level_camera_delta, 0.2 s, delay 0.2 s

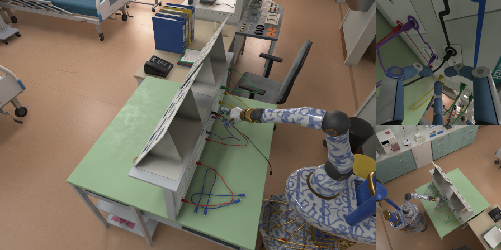R 202 966 919, -56 60 58, 7 -65 75, 27, tips 0 -21 133, 18 10 133, -19 11 132. Base. Camera 1185, 0 75 66, 100 0 0

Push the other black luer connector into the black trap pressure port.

R563523461476515490499t500500500i500500500m501500500 B500500500
